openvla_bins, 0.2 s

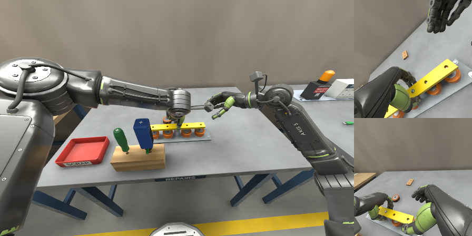R 148 -35 508, -74 56 38, -11 -65 75, 72, tips 15 3 125, 21 91 126, 4 91 125, -12 91 122, -28 92 108. L 3 37 553, -6 76 64, 7 65 -76, 26, tips 16 -26 124, 24 -67 125, 6 -67 125, -10 -43 56, -22 -42 51. Base. Head -4 41. Camera 462, 0 -76 -65

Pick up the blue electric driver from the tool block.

128 128 128 128 128 128 193 128 128 128 128 128 128 128 128 128 128 128 128 128 128 128 128 129 129 128 128 128 30 128 128 128 128 128 128 128 128 128 128 128 128 128 128 128 128 128 128 128 128
